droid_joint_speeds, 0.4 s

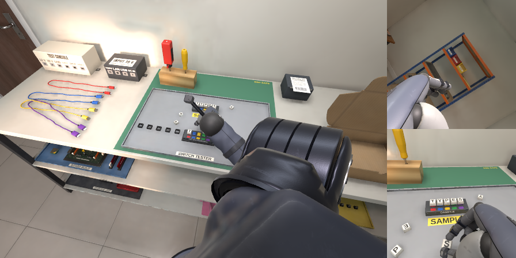R joints -20 18 22 126 -8 -77 92, 394 -477 914, 54 1 -84, 2 -100 0, 4, tips 15 32 125, 16 59 126, 7 44 69, -10 40 61, -21 39 56. L joints 45 22 -9 129 -15 -83 116, 581 297 1396, 96 -24 13, -24 -97 -3, 96, tips 15 12 123, 21 -106 124, 4 -106 125, -13 -107 122, -28 -104 102. Torso joints 773. Base. Head -52 50. Camera 97 -60 1479, 39 -50 -77, -79 -61 0

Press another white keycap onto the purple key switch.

[-0.71, 0.26, 0.35, 0.13, 0.79, 0.69, -0.37, 1.00, 0.000, 0.000, 0.000, 0.000, 0.000, 0.000, 0.000, 0.000, 0.000, -0.002, 0.002, -0.002, -0.002, 0.003, -0.004, 0.00, 0.00, 0.00, -0.01, 0.00, 0.00, 0.00, 0.00, 0.000, 0.000, 0.000, 0.000, 0.000, 0.000, 0.000, 0.000, 0.000, 0.000, 0.000, 0.000, 0.000, 0.000, 0.000, -0.001, 0.000, 0.000, 0.000, 0.00, 0.00]
